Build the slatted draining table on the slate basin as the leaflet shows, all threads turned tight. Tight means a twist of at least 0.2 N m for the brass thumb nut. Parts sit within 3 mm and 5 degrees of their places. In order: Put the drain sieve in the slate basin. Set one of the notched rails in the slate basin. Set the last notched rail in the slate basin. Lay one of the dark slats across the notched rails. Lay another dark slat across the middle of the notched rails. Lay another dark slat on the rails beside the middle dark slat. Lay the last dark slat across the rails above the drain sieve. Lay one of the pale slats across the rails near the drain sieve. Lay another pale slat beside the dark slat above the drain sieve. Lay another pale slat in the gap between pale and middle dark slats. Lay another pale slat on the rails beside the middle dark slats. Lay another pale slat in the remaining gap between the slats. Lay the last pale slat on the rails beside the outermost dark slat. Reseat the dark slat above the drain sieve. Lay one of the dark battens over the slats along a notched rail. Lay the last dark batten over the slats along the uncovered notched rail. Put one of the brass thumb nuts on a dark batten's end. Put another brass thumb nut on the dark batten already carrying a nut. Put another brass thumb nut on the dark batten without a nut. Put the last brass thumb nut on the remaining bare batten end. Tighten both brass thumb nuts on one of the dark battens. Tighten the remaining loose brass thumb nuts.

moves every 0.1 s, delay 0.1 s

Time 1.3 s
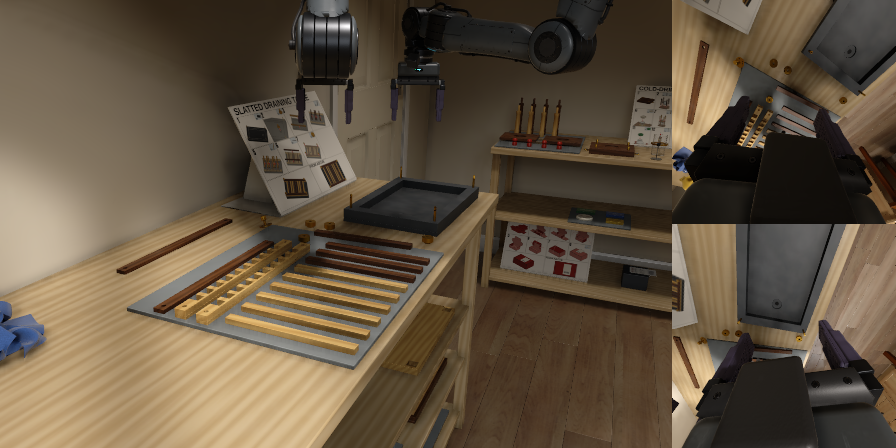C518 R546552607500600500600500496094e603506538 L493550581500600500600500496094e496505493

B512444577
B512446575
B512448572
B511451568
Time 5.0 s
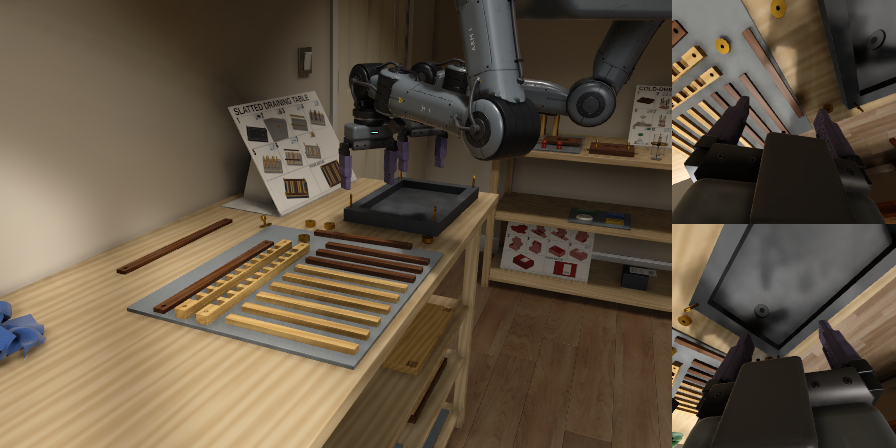C518 R550582606500600500590500543094e634536574 L516580559500600500590500543094e563535483

R519505517500501502460 L486503508509500506460
R526507526500502503460 L481503510506499504500
R533509530500503504466 L476504512
R537508533501503504500 L472505513501499500460
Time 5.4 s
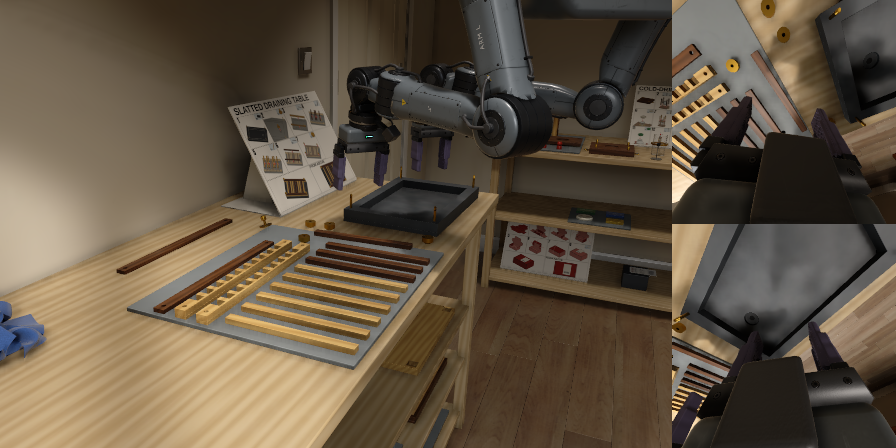C518 R557584614497600500591503542060e640538573 L509581562492599512590502544080e568534484

R540508532503502503500 L469505514500499499463
R542507531504502502500 L467505516
R544506529504503501500 L466506515499499499500
R544505528504503501500 L466506514498499498500
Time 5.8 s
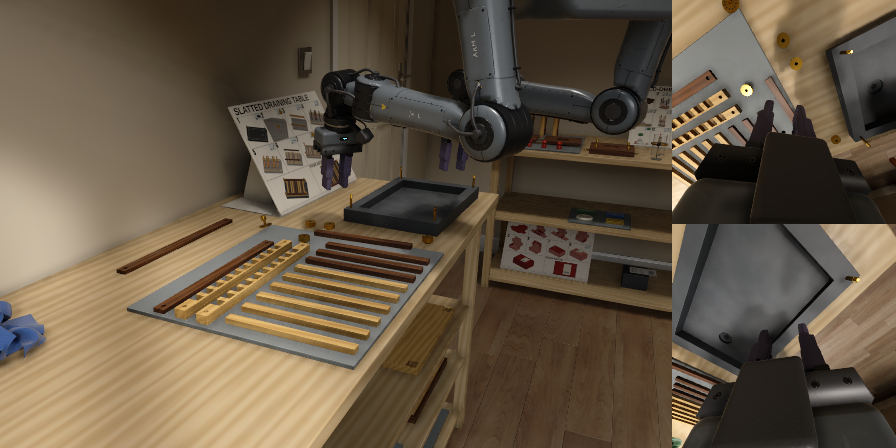C518 R575587628491600503592507539040e649540569 L496583568494599513589500545028e564539499

R545503526505502500500 L467506515497499497500
R547501525506501499500 L467506515497499497500
R548500524506501498500 L467506515497499497500
R548499523506502498500 L467506515497499497500
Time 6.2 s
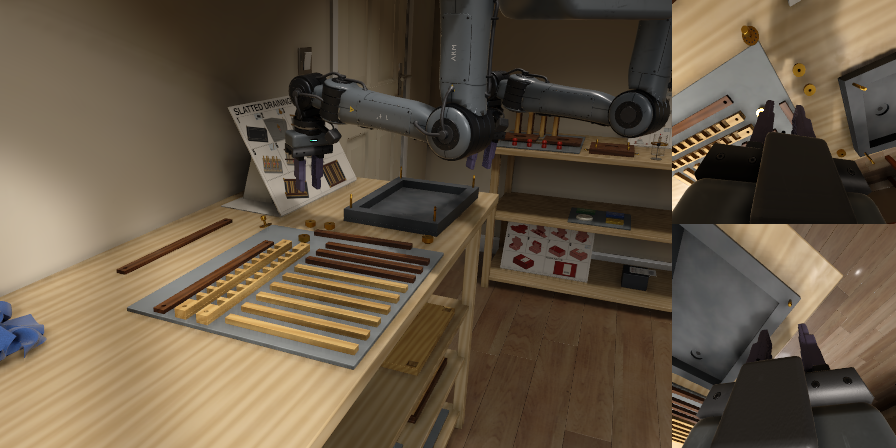C518 R595588641491599511593505536040e658541566 L481586575498600509589498546028e552541512

R548497521506501497500 L466505515497499497500
R549496520506501497500 L467505514497500496500
R550494519507501496500 L468506514497500496500
R550492517507500495500 L470507514496499495500
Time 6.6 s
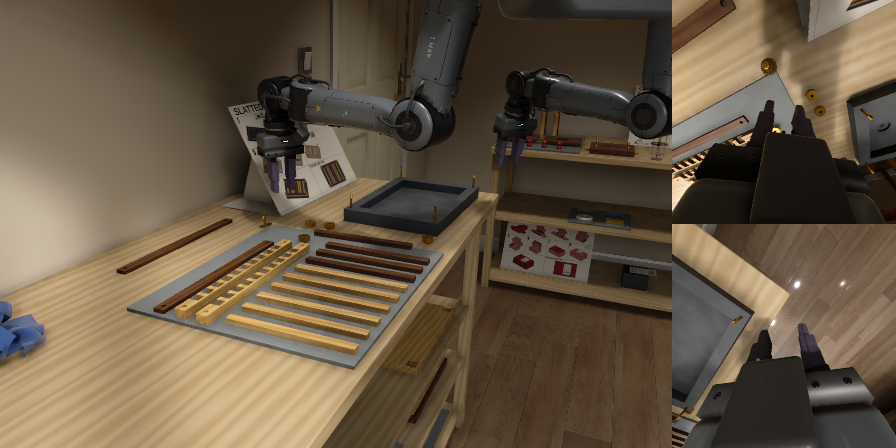C518 R616587651495598520594498534040e666541562 L466589581504600504588495547028e537539524

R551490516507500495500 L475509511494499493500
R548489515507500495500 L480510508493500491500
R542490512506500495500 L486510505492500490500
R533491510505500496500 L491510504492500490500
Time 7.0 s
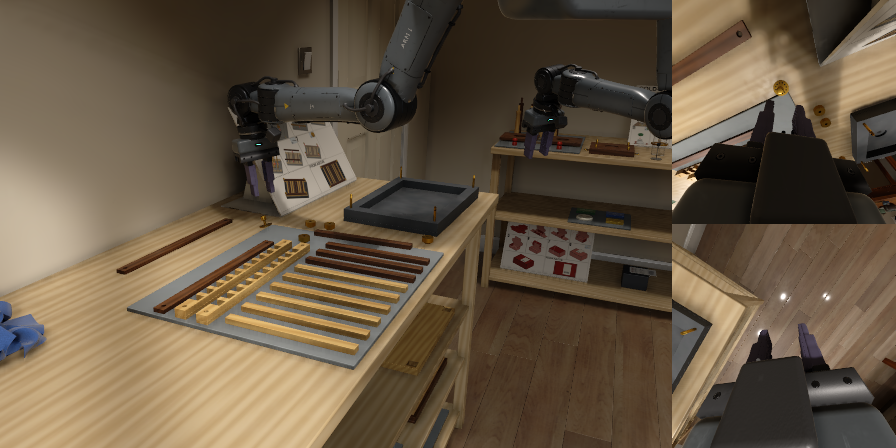C518 R638583658501595530593488534040e674539559 L455593586515599496587489548028e520532535

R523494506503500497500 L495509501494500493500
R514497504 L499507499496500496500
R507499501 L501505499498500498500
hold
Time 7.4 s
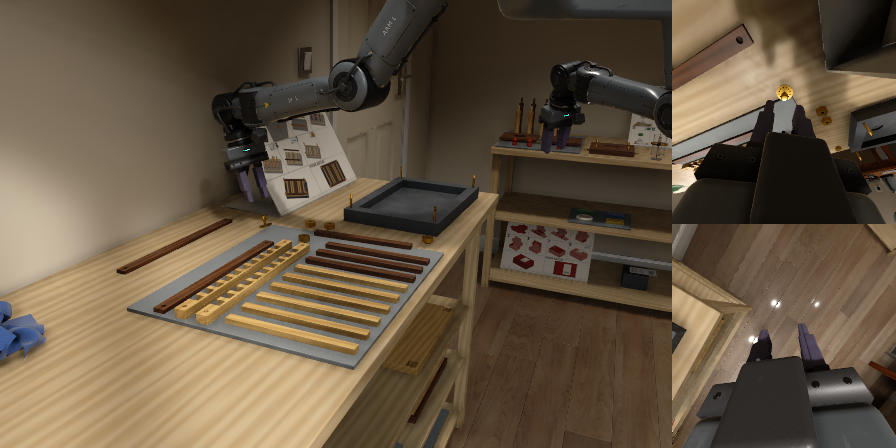C518 R649580662505594535593482533040e677539558 L452597586527595487585483550028e509524542

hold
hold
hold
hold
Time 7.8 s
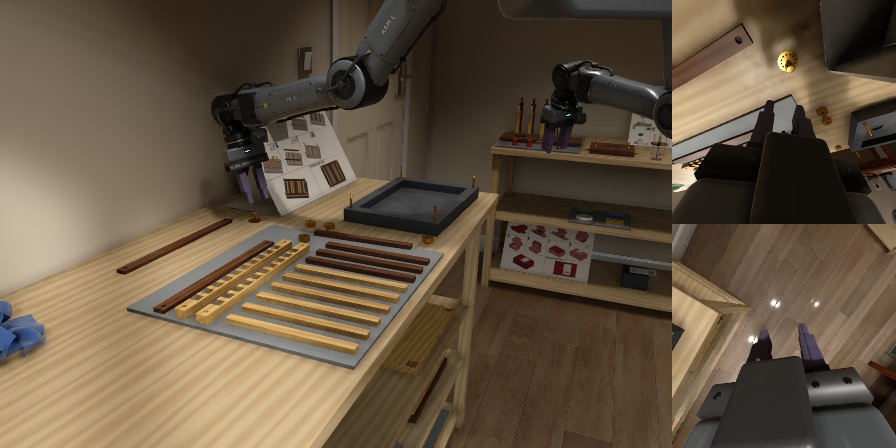C518 R649580662505594535593482533040e677539558 L452597586527595486585483550028e509524542

hold
L500501502502503500504
L498501504505506501500
L496501508510511502500
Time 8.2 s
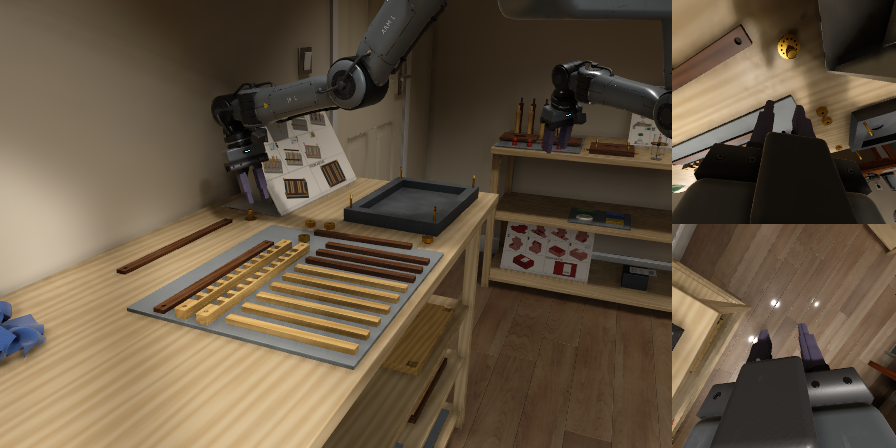C518 R649580662505594535593482533040e677539558 L452597587527595487586482548028e509524542

L494502512514516504500
L493503515516519506500
L492503517517521507500
L492503518517523508500
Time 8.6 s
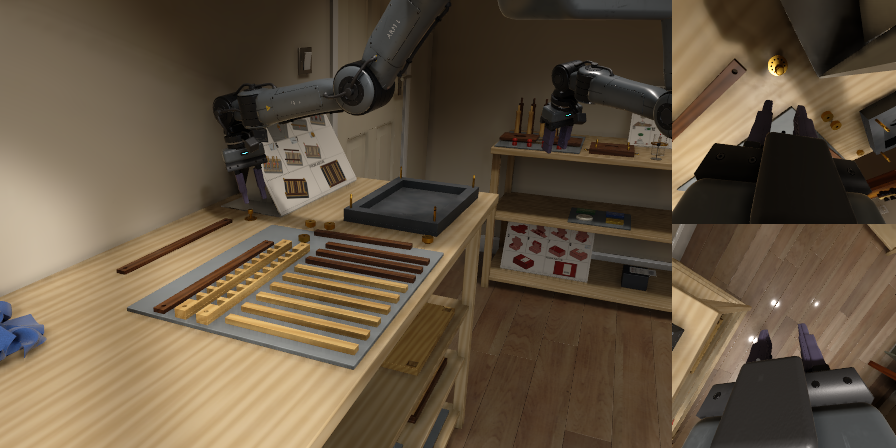C518 R649580662505594535593482533040e677539558 L450598592519598500595481524032e513526542

L492502517517522509500
L494502514514519509500
L495501511511515508500
L496501508508510505500
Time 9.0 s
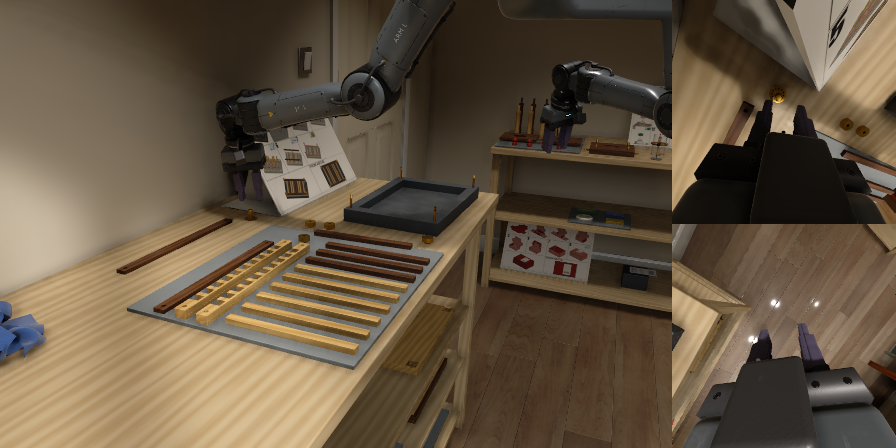C518 R649580662505594535593482533040e677539558 L446599599510598519599493488032e516528541

L497500505505506503500
hold
hold
hold
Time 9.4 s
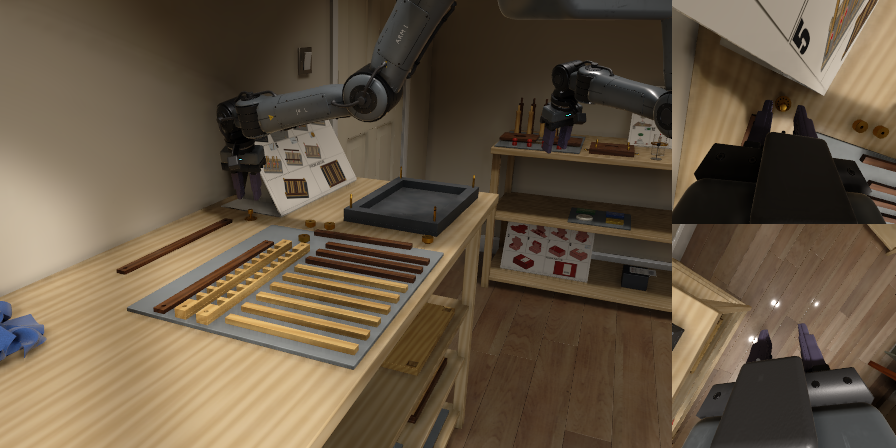C518 R649580662505594535593482533040e677539558 L445599601506596526597500477032e516528541

L501506499
L501512498
L501518498
L500520499500500501500
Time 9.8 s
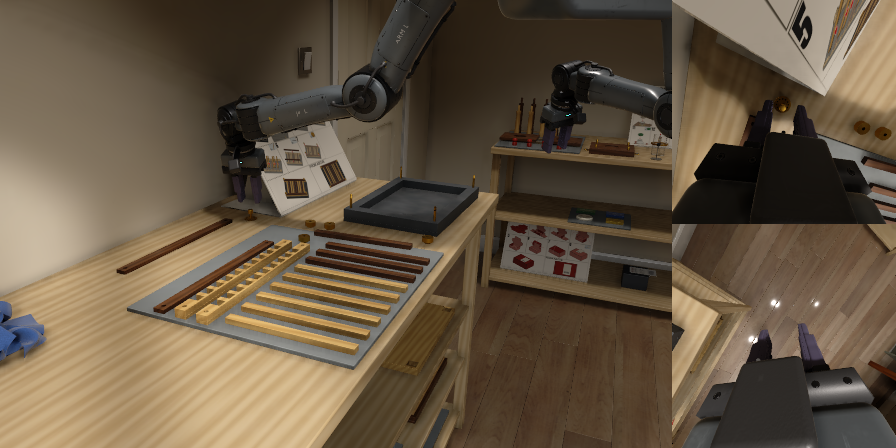C518 R649580662505594535593482533040e677539558 L445602601507596526597499478032e516528540

L500516499
L500510499
L500505500
hold
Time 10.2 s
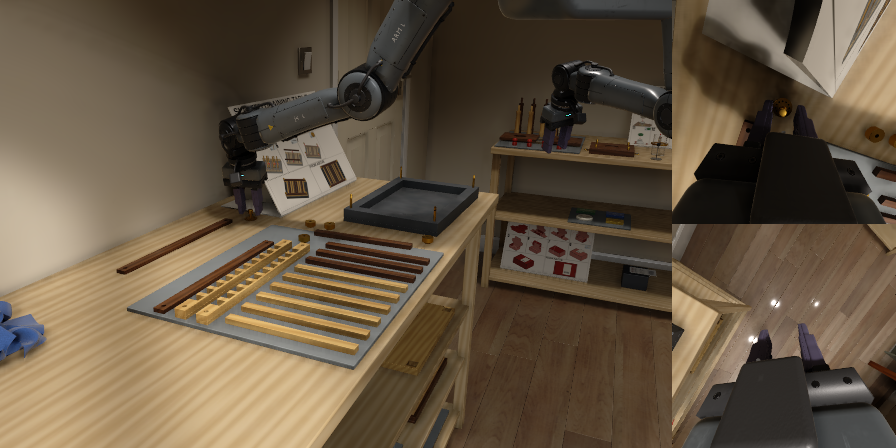C518 R649580662505594535593482533040e677539558 L445609600506596526597500478032e514527539

hold
L500500500500500500468
hold
hold
hold
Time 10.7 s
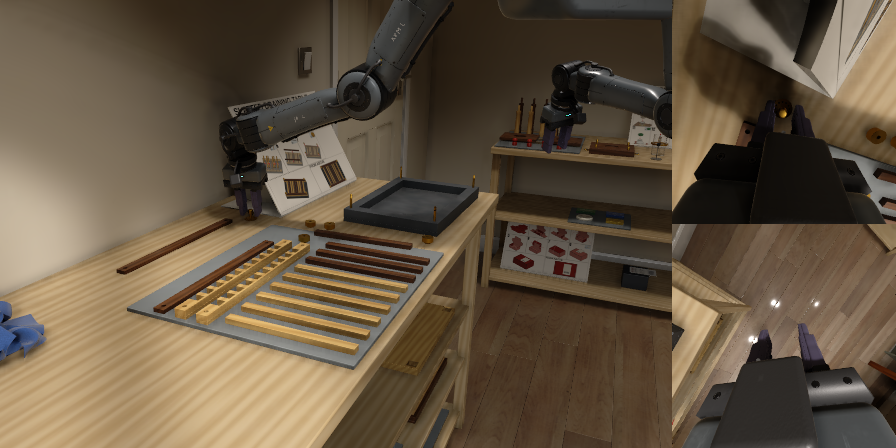C518 R649580662505594535593482533040e677539558 L446609600506596526597500478020e513527539

hold
hold
hold
Le495499498
L499499500e490497494
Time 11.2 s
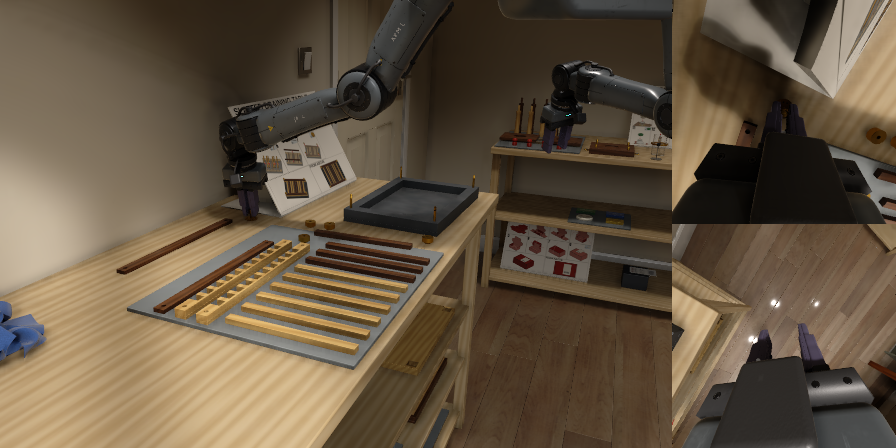C518 R649580662505594535593482533040e677539558 L446609600506596526597500478011e513527539

Le487496492
L500500500e486496492
Le485495493
Le485493494
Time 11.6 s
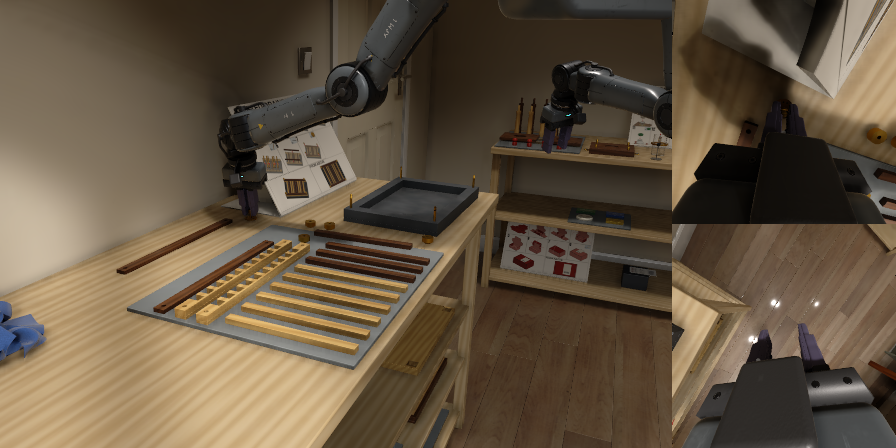C518 R649580662505594535593482533040e677539558 L445609600505596526597500478011e508526536

Le484492495
Le484491495
Le484490496
Le484489497
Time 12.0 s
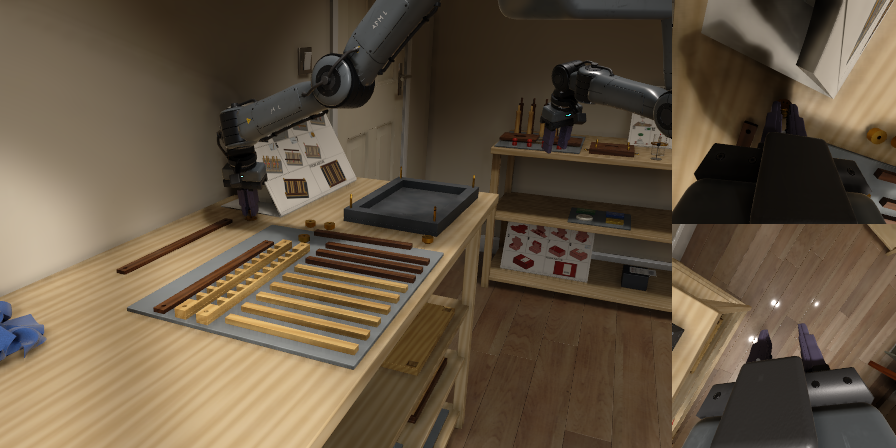C518 R649580662505594535593482533040e677539558 L445609600505596526597500478011e502523533

Le485489498
Le486489499
Le486489500
Le487489501
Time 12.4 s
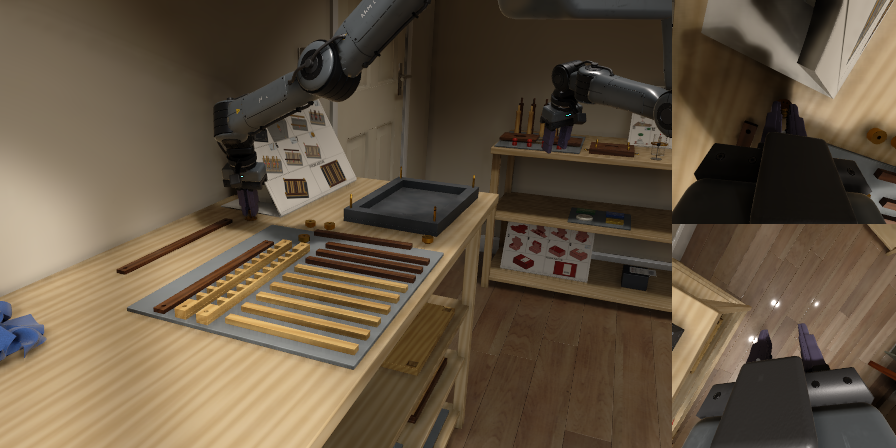C518 R649580662505594535593482533040e677539558 L445609601506596526597500478011e495518532

Le489489502
Le490489502
Le490490503
Le491490503
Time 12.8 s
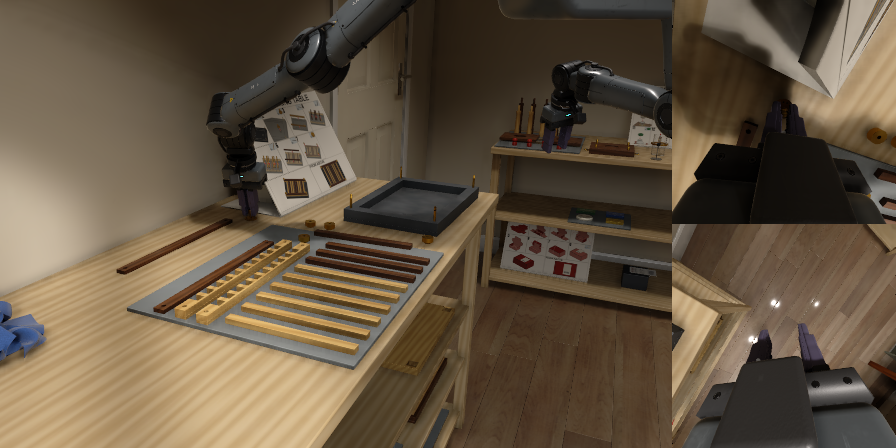C518 R649580662505594535593482533040e677539558 L445609600506596526597500478011e490513533

Le492490503
Le493491503
Le493491503
hold
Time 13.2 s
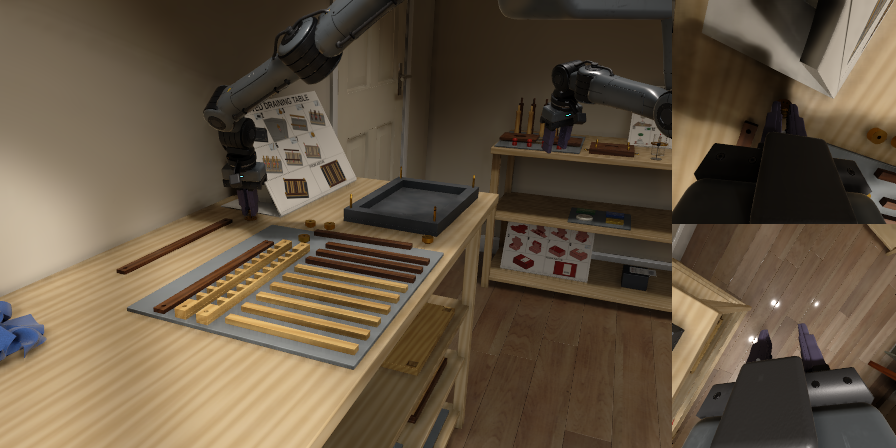C518 R649580662505594535593482533040e677539558 L445609601506596526597500478011e487509534

L500499500e494492501
L501496500e493493498
L500491499e493497491
L500483499
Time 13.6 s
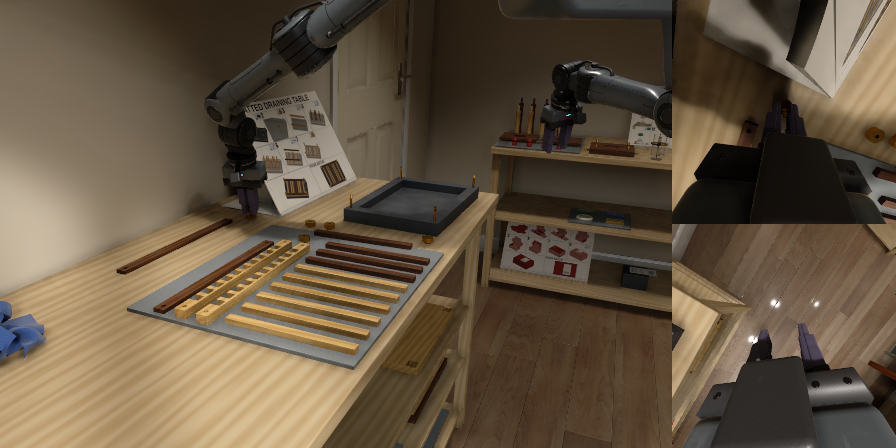C518 R649580662505594535593482533040e677539558 L445608601506596526597500478011e484506533

L501475500
L504466500
L510461500
L523469498
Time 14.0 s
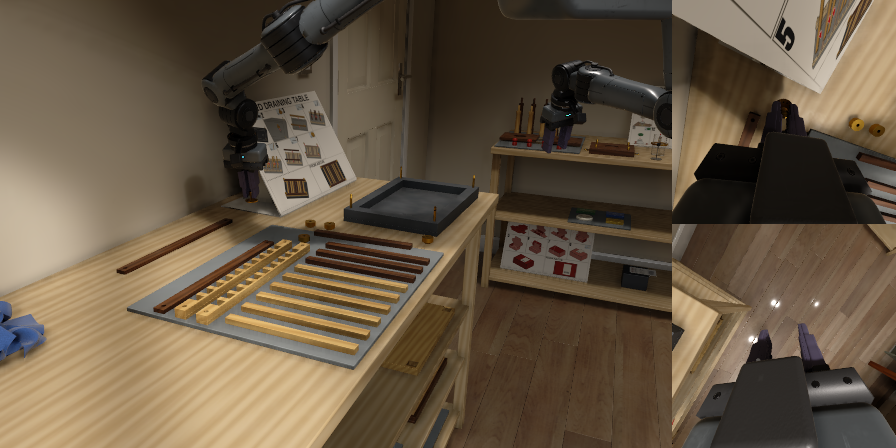C518 R649580662505594535593482533040e677539558 L447595600505596526597501478011e480504525

L537481497e496499475
L547492496
L550498496
L552500495
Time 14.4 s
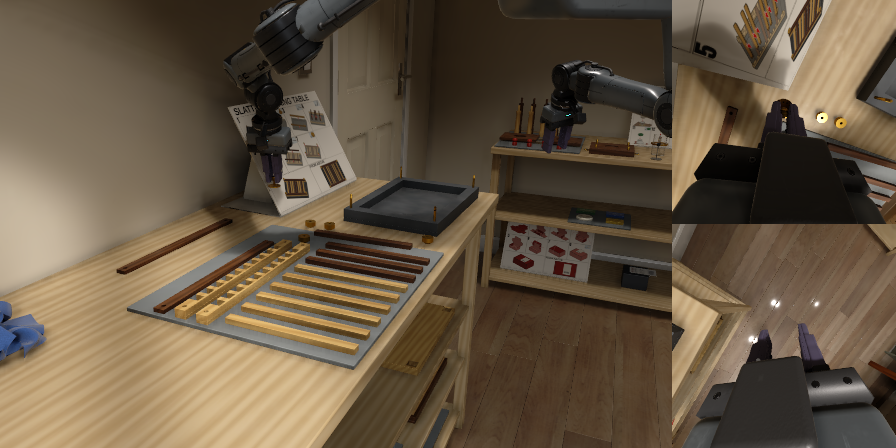C518 R649580662505594535593482533040e677539558 L464588599505596526597501478011e479504513

L552500496
L551500497
L551501498
L551501498
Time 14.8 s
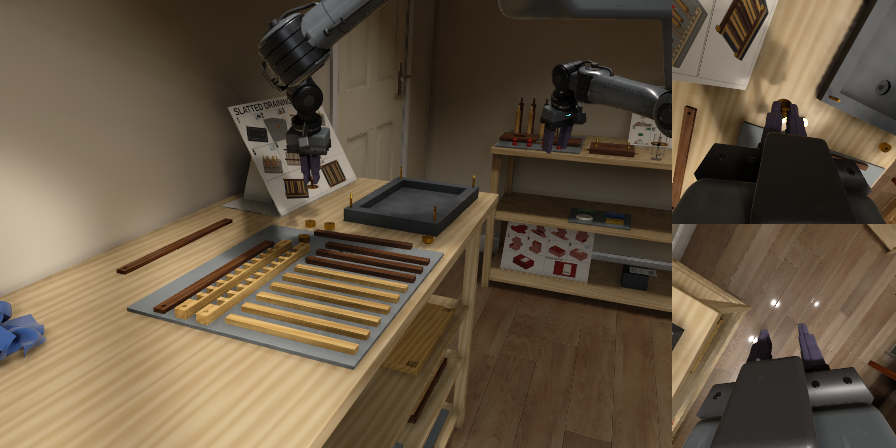C518 R649580662505594535593482533040e677539558 L486588598505596526597501478011e482508507

L552500499
L552500500
L552500502
L551500503
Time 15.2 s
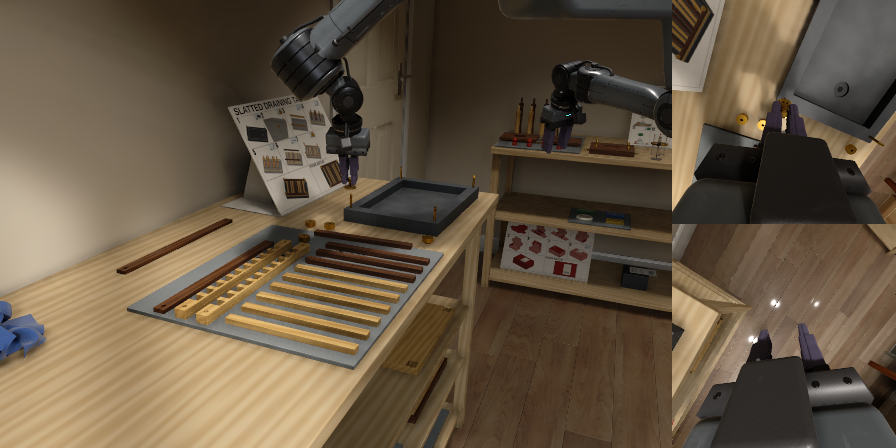C518 R649580662505594535593482533040e677539558 L509588598506596526597500478011e487513507

L551500504
L548501505
L544503505
L532513503
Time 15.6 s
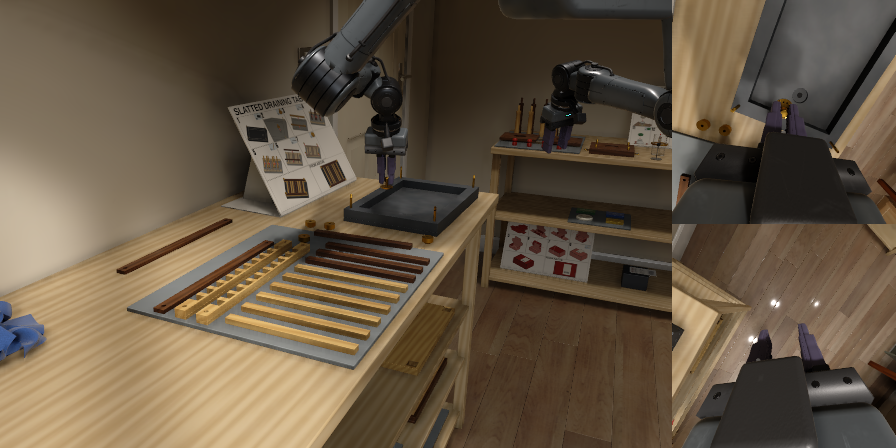C518 R649580662505594535593482533040e677539558 L531588600506596526597500478011e494521513

L519524502
L508530500
L502530499
L499523500
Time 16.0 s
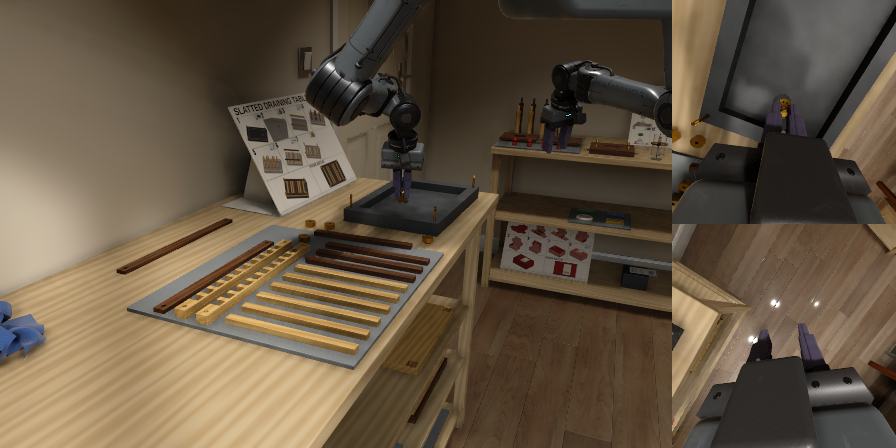C518 R649580662505594535593482533040e677539558 L539599601506596526597500478011e500525515

L498515500
L499507500
hold
hold
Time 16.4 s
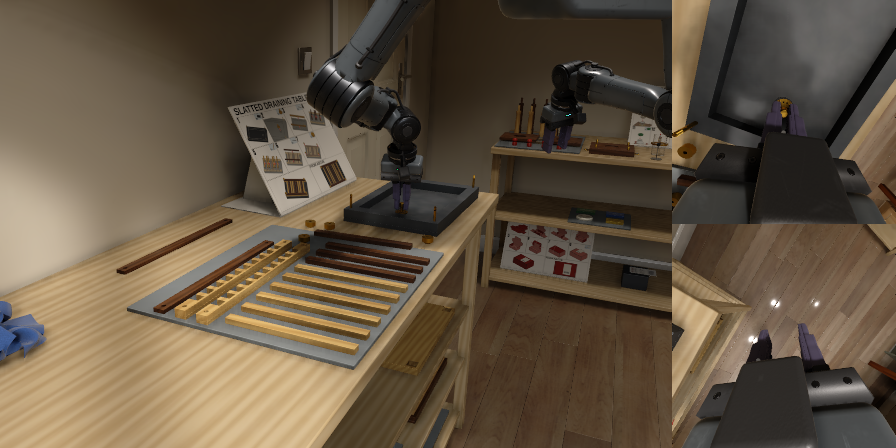C518 R649580662505594535593482533040e677539558 L539604601506596526597500478011e501526514

L500500499501500499500
L500501499502500499500
L499502499503500499500
L500502500
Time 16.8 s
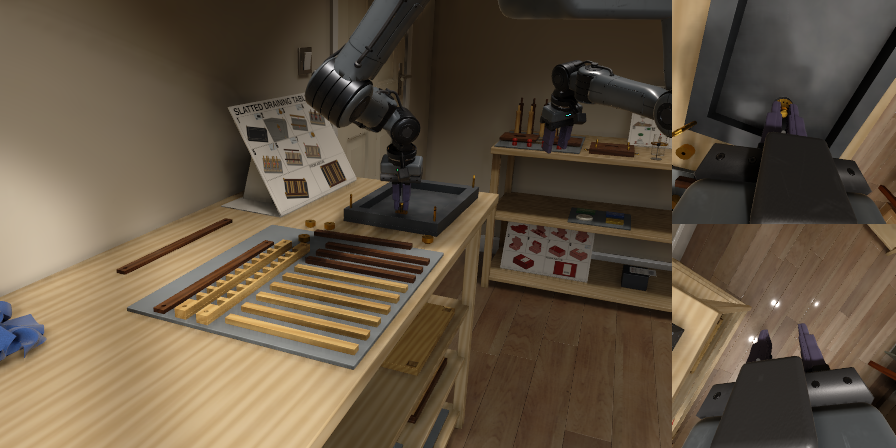C518 R649580662505594535593482533040e677539558 L539605601507596528597500478011e500525513

L500503500
L500505500
L500505500
L500503500
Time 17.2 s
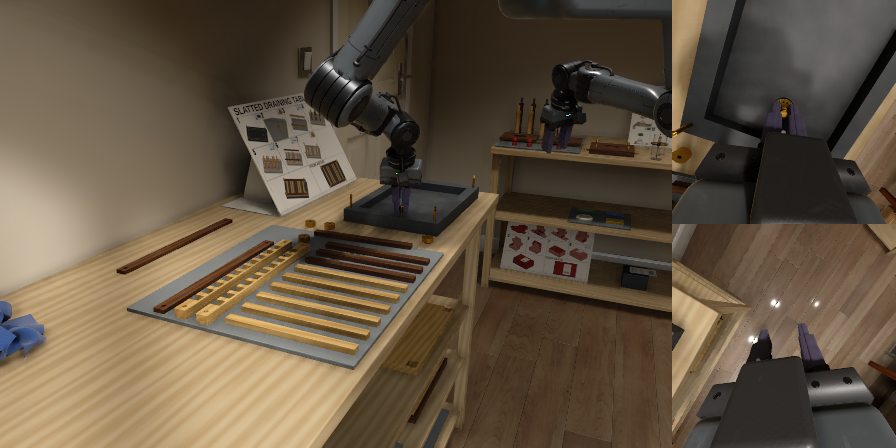C518 R649580662505594535593482533040e677539558 L539606601507595529597500478011e500525512

L500502500
L500503500
L500503500
hold
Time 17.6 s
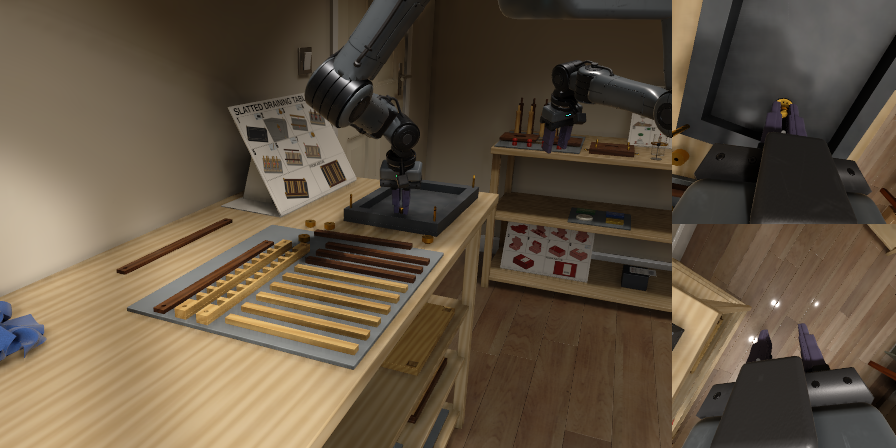C518 R649580662505594535593482533040e677539558 L539608601507595529597500478011e500525512

hold
L500500500
hold
hold
hold
L500500500500500500525
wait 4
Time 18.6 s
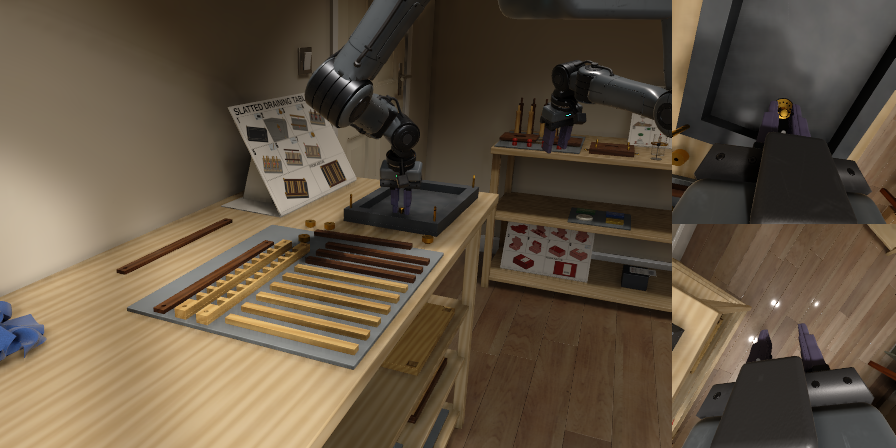C518 R649580662505594535593482533040e677539558 L539608601507595529597500478026e500525512

hold
L500499500
L500496500
L500491500
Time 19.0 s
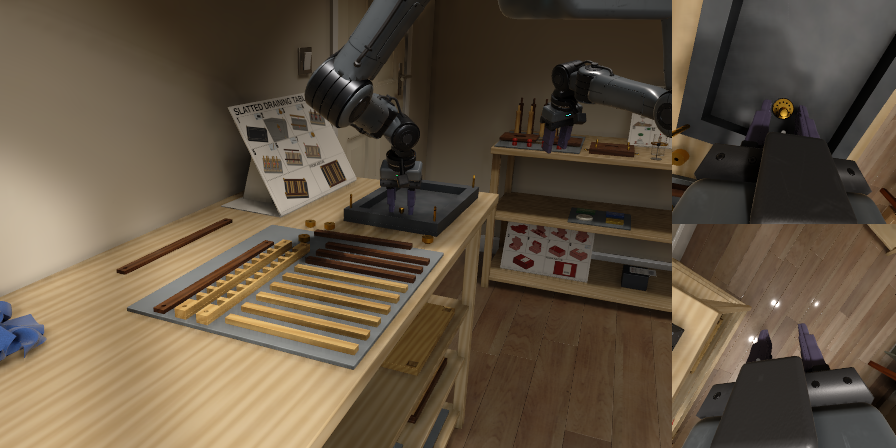C518 R649580662505594535593482533040e677539558 L539607601507595529597500478036e500525512

L499484500
L499477500
L500468500
L500464501
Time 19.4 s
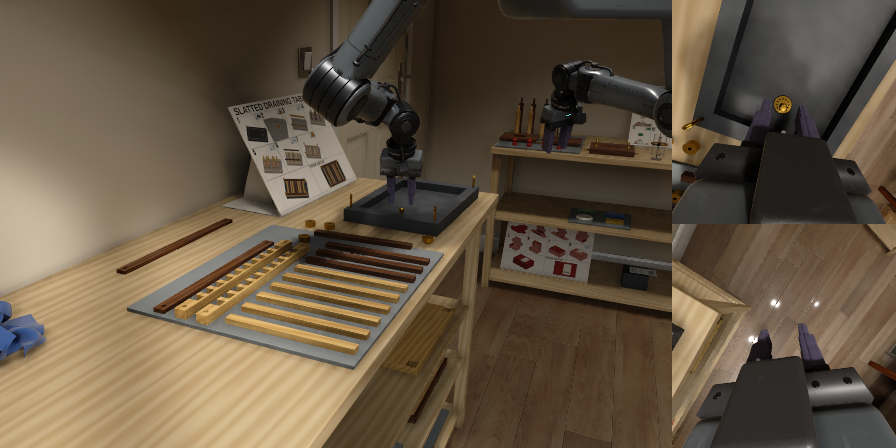C518 R649580662505594535593482533040e677539558 L539599601507595529597500478036e499525511

L500467501
L500474500
L500482500499500500500
L500490500
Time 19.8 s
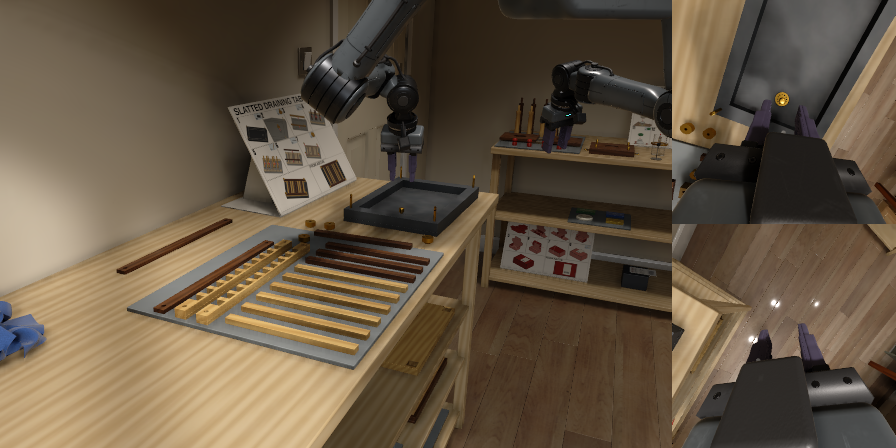C518 R649580662505594535593482533040e677539558 L539585601507595529597500478036e498524514

L500496500
L501499500
hold
hold
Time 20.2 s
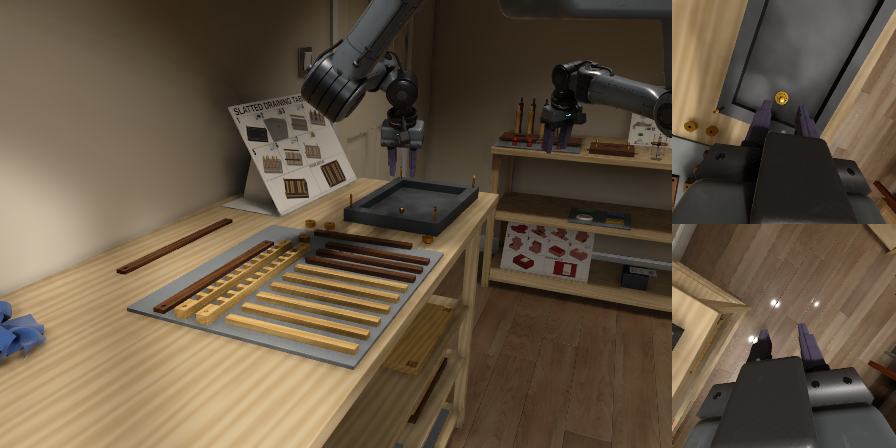C518 R649580662505594535593482533040e677539558 L539583601507595529597500478036e498524516

hold
L500498505501498500500
L499494517504494499500
L497489530508489498500e509506502
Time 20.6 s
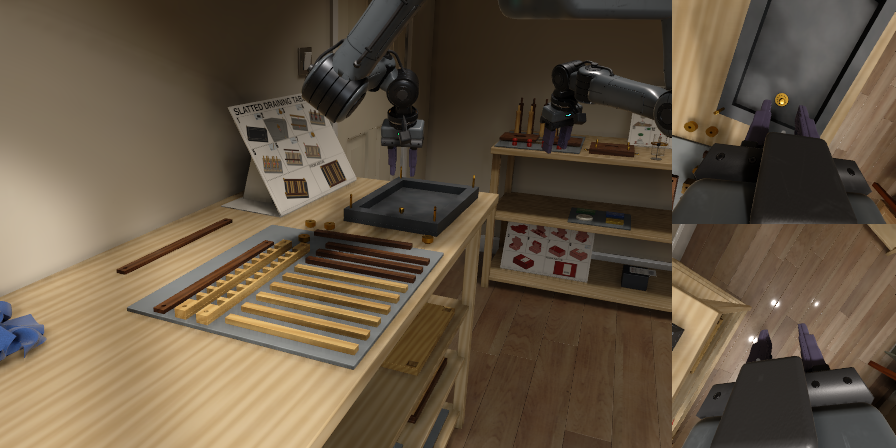C518 R649580662505594535593482533040e677539558 L539583603507595530598500480036e499524516

L494484540510483497500e515510502
L489479547512478496500e520512504
L479475551512473495500e523513505
L469475547511468494500e526514505
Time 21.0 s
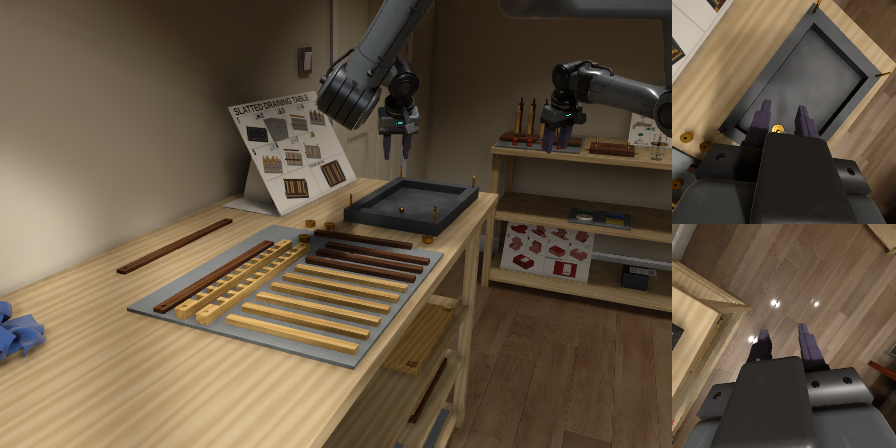C518 R649580662505594535593482533040e677539558 L534575621500589546600496508036e505528518

L460478539509463493500e529514504
L454484526506460491500e530514504
L451493511502459489500e531512503
L452503496499459487500e531510503
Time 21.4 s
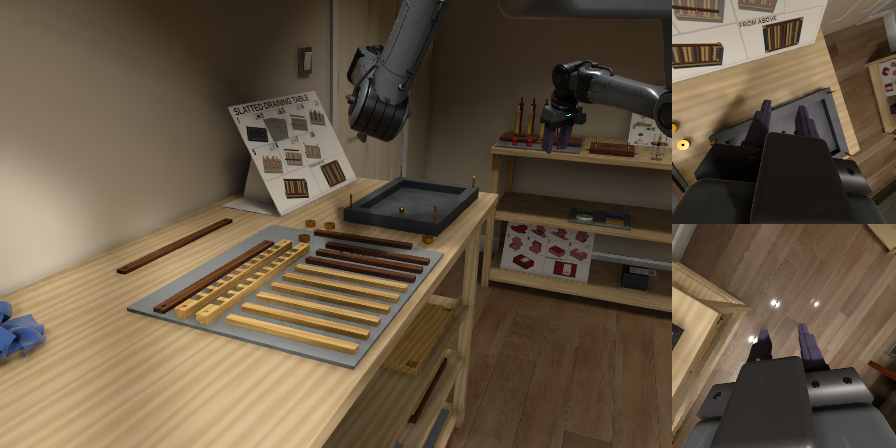C518 R649580662505594535593482533040e677539558 L516567636483585550579481559036e518534522

L458513482496460486500e529508501
L467520473493464485500e527506501
L478524469492468484500e525504502
L488524469492472485500
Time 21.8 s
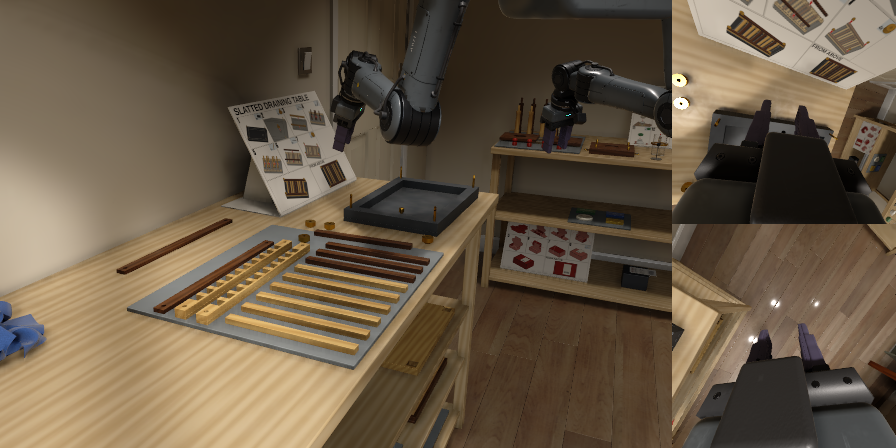C518 R649580662505594535593482533040e677539558 L500573627480593532529474592036e533538523

L496522471493478487500
L499516477495484490500
L500511485496490493500
L500505493498495497500
